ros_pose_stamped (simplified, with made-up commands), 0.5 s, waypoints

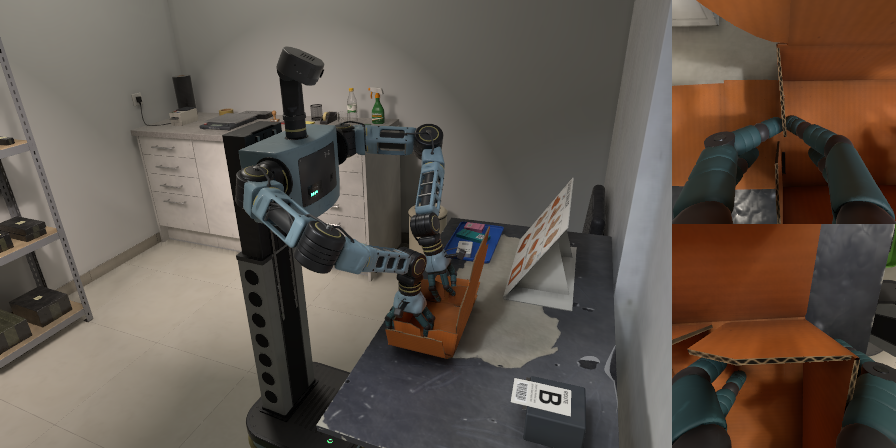R 423 -92 17, 0 1 -100, -100 0 0, 89, tips 18 -52 131, 19 53 131, -19 53 131, -19 -50 131. L 471 94 51, 32 0 -95, 3 -100 0, 0, tips 19 7 131, 19 -7 126, -19 -35 130, -19 35 132. Base. Camera 830 -1134 856, -47 78 -41, 87 48 -7
right_pose: {position: {x: 0.4231, y: -0.0918, z: 0.0170}, orientation: {x: -0.709, y: 0.705, z: 0.005, w: 0.002}}
right_gripper: {position: 0.0890}
right_thumb: {thumb_x: 0.0184, thumb_y: -0.0520, thumb_z: 0.1312}
right_index: {index_x: 0.0186, index_y: 0.0532, index_z: 0.1311}
right_middle: {middle_x: -0.0186, middle_y: 0.0525, middle_z: 0.1307}
right_ring: {ring_x: -0.0186, ring_y: -0.0501, ring_z: 0.1314}
left_pose: {position: {x: 0.4708, y: 0.0937, z: 0.0510}, orientation: {x: -0.987, y: -0.013, z: -0.162, w: 0.000}}
left_gripper: {position: 0.0000}
left_thumb: {thumb_x: 0.0188, thumb_y: 0.0072, thumb_z: 0.1310}
left_index: {index_x: 0.0186, index_y: -0.0074, index_z: 0.1261}
left_middle: {middle_x: -0.0186, middle_y: -0.0354, middle_z: 0.1298}
left_ring: {ring_x: -0.0186, ring_y: 0.0351, ring_z: 0.1317}
base: {forward: 0.0000, left: 0.0000, turn_left: 0.000}

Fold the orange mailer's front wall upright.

right_pose: {position: {x: 0.4250, y: -0.0938, z: 0.0071}, orientation: {x: -0.707, y: 0.707, z: 0.015, w: -0.011}}
right_gripper: {position: 0.0932}
right_thumb: {thumb_x: 0.0184, thumb_y: -0.0552, thumb_z: 0.1317}
right_index: {index_x: 0.0186, index_y: 0.0542, index_z: 0.1311}
right_middle: {middle_x: -0.0186, middle_y: 0.0525, middle_z: 0.1317}
right_ring: {ring_x: -0.0186, ring_y: -0.0531, ring_z: 0.1315}
left_pose: {position: {x: 0.4730, y: 0.0940, z: 0.0459}, orientation: {x: -0.987, y: -0.013, z: -0.159, w: 0.001}}
left_thumb: {thumb_x: 0.0178, thumb_y: -0.0024, thumb_z: 0.1256}
left_index: {index_x: 0.0186, index_y: 0.0012, index_z: 0.1196}
left_middle: {middle_x: -0.0186, middle_y: -0.0358, middle_z: 0.1299}
left_ring: {ring_x: -0.0186, ring_y: 0.0351, ring_z: 0.1318}
base: {forward: 0.0003, left: 0.0000, turn_left: 0.000}
